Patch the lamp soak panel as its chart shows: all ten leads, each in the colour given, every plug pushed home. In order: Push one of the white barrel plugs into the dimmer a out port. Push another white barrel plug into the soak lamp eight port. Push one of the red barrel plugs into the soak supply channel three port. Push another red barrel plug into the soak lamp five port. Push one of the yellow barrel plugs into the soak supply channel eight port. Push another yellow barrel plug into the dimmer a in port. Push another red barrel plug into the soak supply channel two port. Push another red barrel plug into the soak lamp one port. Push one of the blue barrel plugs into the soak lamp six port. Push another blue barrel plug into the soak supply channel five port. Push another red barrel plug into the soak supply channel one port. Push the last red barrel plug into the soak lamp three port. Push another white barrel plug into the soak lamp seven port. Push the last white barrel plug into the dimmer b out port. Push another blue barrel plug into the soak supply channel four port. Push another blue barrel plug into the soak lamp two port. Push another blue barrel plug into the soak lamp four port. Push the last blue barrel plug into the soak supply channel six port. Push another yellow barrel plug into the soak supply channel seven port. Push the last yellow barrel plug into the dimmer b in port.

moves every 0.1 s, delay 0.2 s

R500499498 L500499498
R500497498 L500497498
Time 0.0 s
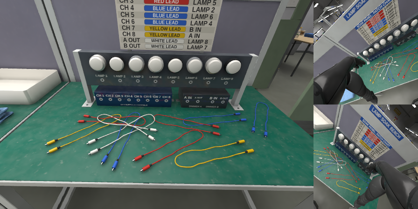C534 R535478306500600500488500599096t515488623i521606624m504606625r487607622l472604602e581490259 L462477304500600500512500401096t515512623i521394624m504394625r487393622l472396602e426488247 E493523

R500492497e500494498 L500492497e500494498
R499486496501500500500e500488497 L500486496501500500500e500488497
R499481495e501483496 L500481495e500483496
R500478496e499480497 L500478496e502481497
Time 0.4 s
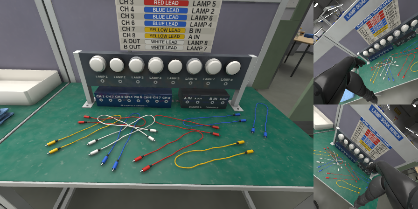C534 R535478307500600500488500599096t515488623i521606624m504606625r487607622l472604602e581491260 L462477304500600500512500401096t515512623i521394624m504394625r487393622l472396602e427489248 E493523

R500473497e496477497 L500474498e506478498
R500472499e494476498 L500472499e509477498
R500473500e495477498 L500472499e508477497
R499476499e498478498 L499476499e504478497
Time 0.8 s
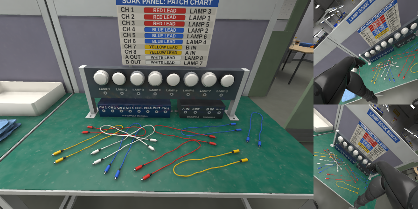C531 R534478312500600500488500599096t515488623i521606624m504606625r487607622l472604602e580493265 L462478309500600500512500401096t515512623i521394624m504394625r487393622l472396602e427492253 E493523

R499478499e499479499 L499478499e502480498
R499477500e499479498 L499478500e502479499
R500477500e499478498 L500477500e503478498
R500477500e499478498 L499477500e503478498
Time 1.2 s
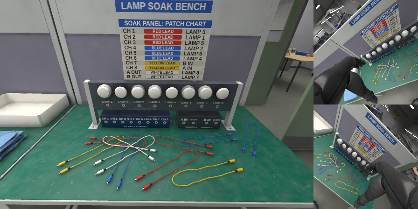C528 R533480318500600500488500599096t515488623i521606624m504606625r487607622l472604602e577495270 L461479315500600500512500401096t515512623i521394624m504394625r487393622l472396602e429494258 E493523

R499476500e498478499 L499476500e504478498
R499478500e499479500 L499478500e502479499
R499477500e499479499 L500478500e503479499
R499478501e498479499 L500478501e504480500
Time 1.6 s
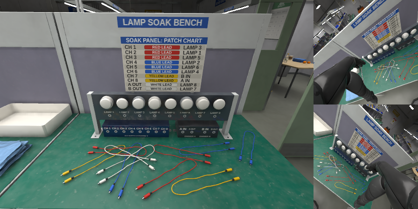C526 R533481323500600500488500599096t515488623i521606624m504606625r487607622l472604602e575497274 L460481320500600500512500401096t515512623i521394624m504394625r487393622l472396602e430496262 E493523

R499477501e498478499 L500477501e504479499
R500478500e499479500 L499478501e502479499
R500479500e500479500 L499479500e501479499
R499480500e500480500 L499479500e501480500
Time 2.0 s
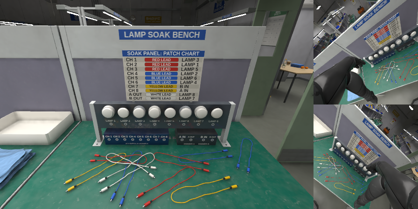C525 R532482327500600500488500599096t515488623i521606624m504606625r487607622l472604602e574496277 L460482324500600500512500401096t515512623i521394624m504394625r487393622l472396602e431496265 E493523

R499480501e499480500 L499480500e501480500
R499479500e499480500 L499480501e501480500
R499479500e499479500 L499479500e502480500
R499480500e500480500 L500480500e501480501
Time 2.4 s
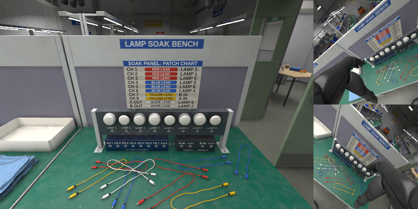C524 R532484330500600500488500599096t515488623i521606624m504606625r487607622l472604602e574499280 L459483327500600500512500401096t515512623i521394624m504394625r487393622l472396602e431498267 E493523

R500482500e502481501 L500482499e497481501
R500486500e506484502 L500486500e492484503
R500491500e505489502 L499491500e493489502
Le497495501
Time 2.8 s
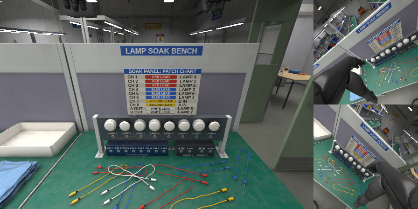C523 R532485331500600500488500599096t515488623i521606624m504606625r487607622l472604602e574499281 L459484328500600500512500401096t515512623i521394624m504394625r487393622l472396602e431498268 E493523

L499499498499500500500
hold
hold
hold
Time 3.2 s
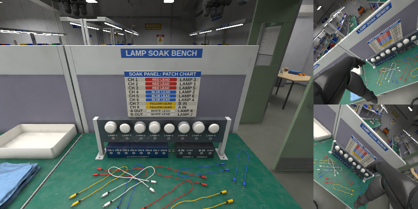C523 R532486332500600500488500599096t515488623i521606624m504606625r487607622l472604602e575499281 L459486329500600499512499401096t515512623i521394624m504394625r487393622l472396602e429498269 E493523

E501504
E507523
E516552
E524579
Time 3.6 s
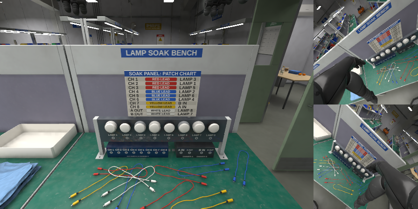C524 R532486331500600500488500599096t515488623i521606624m504606625r487607622l472604602e575499281 L459485329500600499512499401096t515512623i521394624m504394625r487393622l472396602e430498269 E493524

E526588
E522573
hold
hold
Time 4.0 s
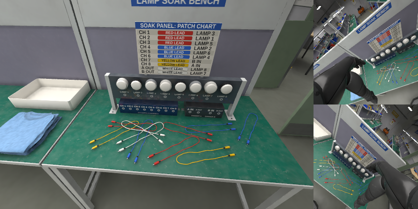C541 R541478329500600500497500600096t515488623i521606624m504606625r487607622l472604602e580491276 L469478333500600499503499400096t515512623i521394624m504394625r487393622l472396602e434491276 E498541

hold
hold
hold
hold
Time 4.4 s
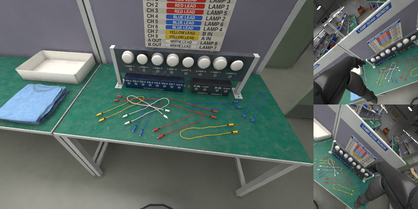C547 R545476329500600500500500600096t515488623i521606624m504606625r487607622l472604602e581489274 L472475335500600499500499400096t515512623i521394624m504394625r487393622l472396602e436488280 E500547

L499499499
Rm500499500
Ri498500500m500488501r500494501l500499500
Ri496500500m500457488r500467498l502482507
Ri495500500m502443464r502439474l505451500
Rm502458455r502446453l507438474
Ri498500500m502482467r504472453l505458454
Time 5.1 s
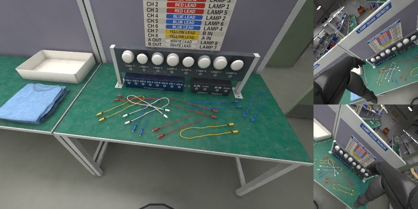C547 R545476329500600500500500600087t515488623i518605624m504574619r487583622l473592607e581489274 L472475335500600499500499400096t515512623i521394624m504394625r487393622l472396602e436488280 E500547

Rl503485462
Rm500498493r500499492l500501483
Rr500500498l500501494
Rm500500497r500500498l500501497
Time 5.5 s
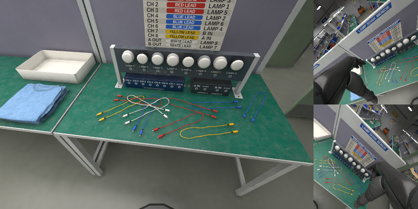C547 R545476329500600500500500600072t515488623i515605624m506544578r490540571l478538564e581489274 L472475335500600499500499400096t515512623i521394624m504394625r487393622l472396602e436488280 E500547

Rr500501496l501500498 Li498500500m500512501r500507501l500501500
Rr500500498 Li496500500m500543488r500533498l502518507
Rr500500498 Li495500500m501558464r502561474l505549500
Lm502542455r502553453l507562474
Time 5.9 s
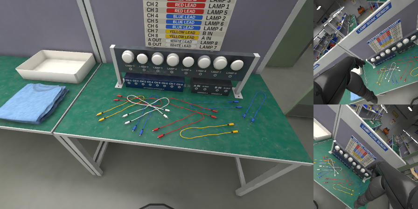C547 R545476329500600500500500600072t515488623i515606624m506543574r490540567l479539560e581489274 L472475335500600499500499400096t515512623i520394624m504402626r487399622l472397603e436488280 E500547

Li498500500m502518467r504528453l505542454
Lm501504486r502506474l503515462
Lm500502493r500501492l500499483
Lr500500495l501499494
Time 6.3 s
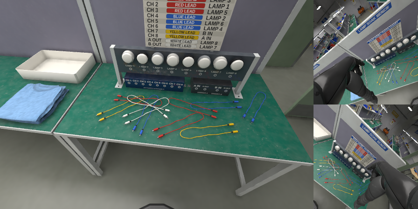C547 R545476329500600500500500600072t515488623i515606624m506544574r490540566l479539560e581489274 L472475335500600499500499400072t515512623i516395624m506456580r490460574l478463571e436488280 E500547

Lm500500497l500499496
R499500499499499500500 Lr500500498l500500498
R500503501499498500500 Lr500500499l500500499
R500506504499496499500
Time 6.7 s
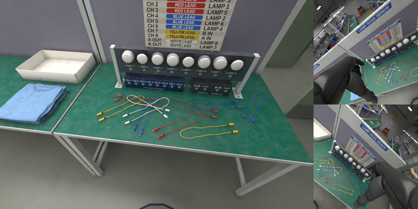C547 R545476329500600500500500600072t515488623i515606624m506544574r490540566l479539560e581489274 L472475335500600499500499400072t515512623i515394624m506457575r490460567l479461560e436488280 E500547

R502509507500494499500
R502512509500492499500
R503516511499491500500e511515514
R502519513499491500500e511518517
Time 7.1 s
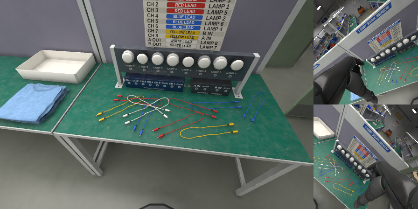C547 R546479331501600499494501600072t515488623i515606624m506544574r490540566l479539560e583491275 L472475335500600500500500400072t515512623i515394624m506456574r490460566l479461560e436488280 E500547

R502522515498491501500e512520517
R499526517498491502500e511522517
R498529519497492504500e511525518
R498533520496493505500e511528519
